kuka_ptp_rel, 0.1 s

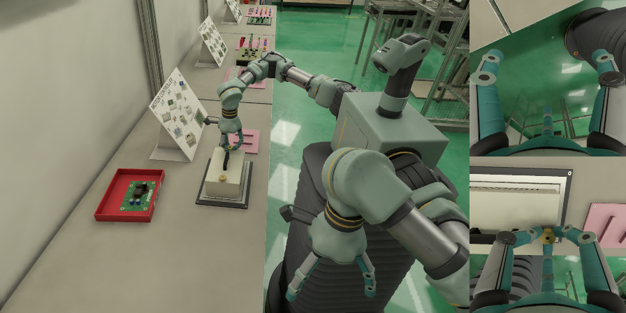R joints 99 56 -102 113 -118 101 -27, 450 -292 108, 0 0 -100, -62 -78 0, 20, tips 0 -18 146, 16 9 146, -16 9 145. L joints 148 77 -112 122 -119 147 -101, 299 396 311, 0 0 -100, 0 -100 0, 142, tips 0 82 147, 71 -41 147, -71 -41 147. Torso joints 360. Base. Camera 492 703 823, -5 -79 -61, -100 5 1

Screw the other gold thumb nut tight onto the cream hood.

R: PTP_REL {A1 -1.14, A2 0.11, A3 1.48, A4 0.01, A5 -0.87, A6 1.00, A7 11.07}
R: GRIP(5.6)
